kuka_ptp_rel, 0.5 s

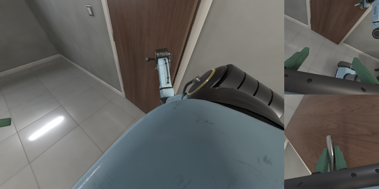R joints 19 22 43 97 -7 -85 88, 383 -684 978, 33 -59 -74, 57 -51 65, 16. L joints 61 35 -41 97 -85 81 -25, 489 85 1141, 8 -75 -66, -97 -19 11, 110. Torso joints 352. Camera 70 -62 1383, 42 -54 -74, -79 -61 0

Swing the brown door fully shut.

R: PTP_REL {A1 1.14, A2 7.27, A3 4.34, A4 -10.90, A5 8.15, A6 6.14, A7 -8.63}
R: GRIP(0.4)
L: PTP_REL {A1 -0.03, A2 0.07, A3 0.02, A4 0.16, A5 0.00, A6 -0.02, A7 0.08}
